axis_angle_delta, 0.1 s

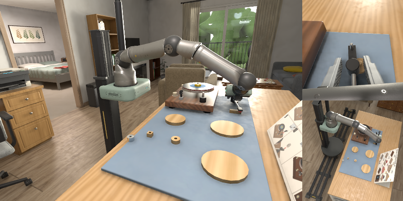R 698 65 45, -15 81 -57, 98 18 0, 38. Base. Camera 668 -894 343, -42 84 -33, 90 43 -4

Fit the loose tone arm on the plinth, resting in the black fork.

position: 0.0 0.0 0.0; gripper: 2.8
